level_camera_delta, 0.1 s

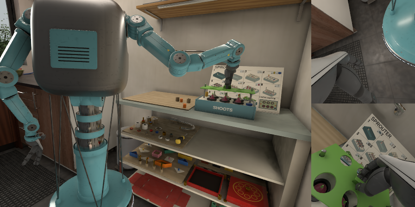R 411 98 918, 1 100 4, 50 -4 87, 6, tips 15 35 124, 24 56 125, 7 56 125. L -677 563 812, -12 83 -55, 8 -54 -84, 96, tips 15 12 123, 21 -106 124, 4 -106 125. Base. Camera 1007, 1 23 97, 100 -4 0

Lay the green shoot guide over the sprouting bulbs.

R500500500500500500494t500499500i500499500m500499500 L500500500 B500500500
